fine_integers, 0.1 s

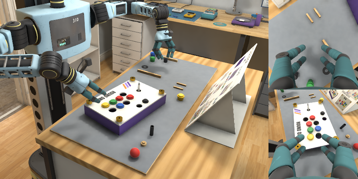R 454 -164 150, 16 68 -71, 97 -23 0, 44, tips 18 -30 131, 19 30 131, -19 30 131, -19 -30 131. L 411 383 109, 34 -17 -93, -45 -89 0, 40, tips 19 28 131, 19 -28 131, -19 -28 131, -19 28 131. Base. Camera 1082 -743 679, -52 68 -52, 78 63 3
45395,-16383,14965,-19929,-15780,-8175,4401,1848,-3025,13100,1857,2996,13128,-1857,2959,13076,-1857,-2974,13137,41083,38250,10867,29217,-6964,5678,3977,1860,2820,13102,1857,-2777,13074,-1857,-2782,13087,-1857,2764,13075,0,0,0

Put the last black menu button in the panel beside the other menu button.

45410,-16375,14968,-19944,-15788,-8166,4363,1848,-3027,13096,1857,3023,13122,-1857,2963,13076,-1857,-2908,13082,38344,44186,9495,29001,-7851,5250,4005,1860,2833,13102,1857,-2708,13068,-1857,-2767,13087,-1857,2788,13075,1,-4,0
